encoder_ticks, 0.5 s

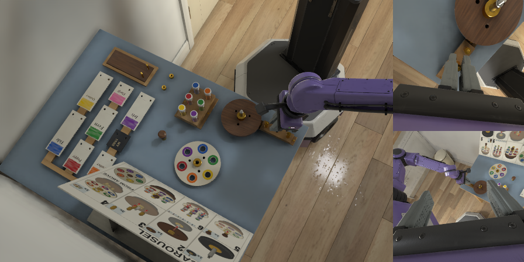R joints 144 63 85 122 121 70 -5, 356 -66 583, 24 75 -61, 83 -49 -27, 94. L joints 79 70 68 124 46 60 3, 407 229 62, 19 -18 -97, -68 -74 0, 10. Torso joints 809. Camera 775 455 1137, -17 -31 -93, -75 66 -9
3682,2769,3011,3437,3420,2846,1986,94,2948,2849,2822,3456,2574,2734,2080,10,809

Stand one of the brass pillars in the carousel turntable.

3682,2768,3011,3436,3420,2847,1986,94,3025,2679,2885,3406,2702,2836,1888,0,808
